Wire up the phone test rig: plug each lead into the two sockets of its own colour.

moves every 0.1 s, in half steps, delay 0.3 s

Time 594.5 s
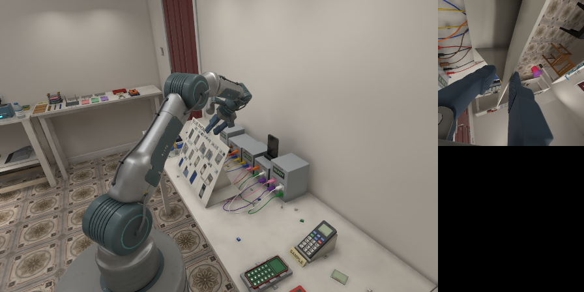C528 R484625528439575525423450461030e476549434

R549434475
R550426473
R548420470
R541422469
R534432472
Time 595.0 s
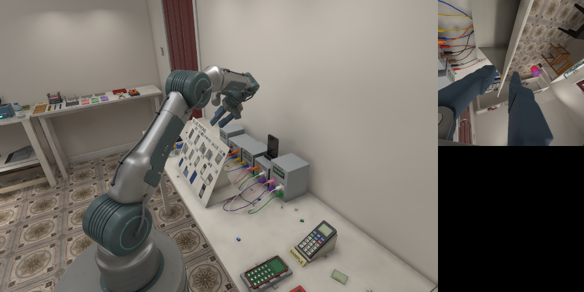C528 R493613523439575525423450461030e478546430

R519458481
hold
hold
hold
hold
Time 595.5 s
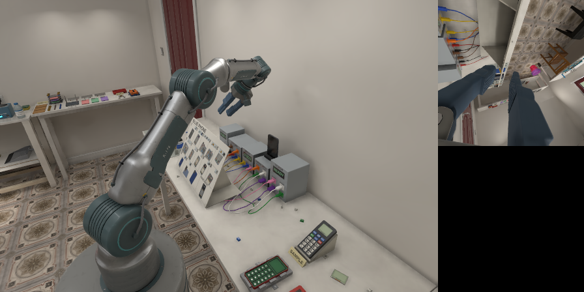C528 R501598518439575525422450461030e482545426

hold
R497496496
hold
hold
hold
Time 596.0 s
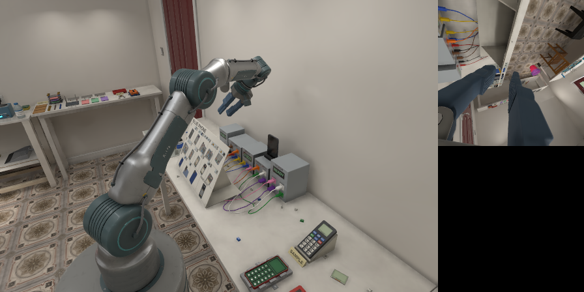C528 R501598518439575525423450461030e482545426

hold
hold
hold
hold
hold
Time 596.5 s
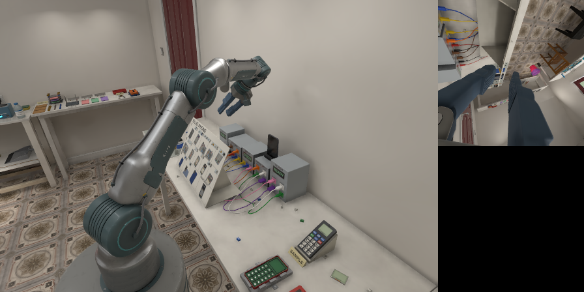C528 R501598518439575525423450461030e482545426

done
